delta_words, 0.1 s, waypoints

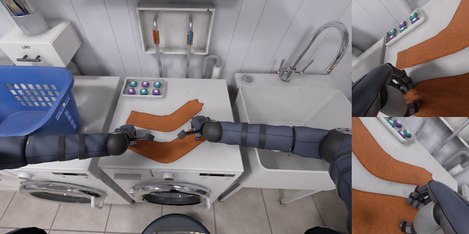R 89 660 391, -1 100 3, -17 -3 99, 37, tips 15 21 125, 21 73 126, 4 73 126, -12 73 122, -28 76 109. L -186 661 352, 0 100 3, 16 3 -99, 25, tips 16 -28 123, 21 -66 125, 4 -69 124, -12 -67 122, -28 -69 109. Base. Head 0 54. Camera 767, 0 81 59, 100 0 0

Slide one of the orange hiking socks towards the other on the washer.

R right 2 down 2 away 9 tipaway 0 close 3t500502500i500500500r500500500l500500500 L down 1 away 12 tipaway 0 close 2t500500500i500500500m500500500r500501500l500504500 B500500499 E497498
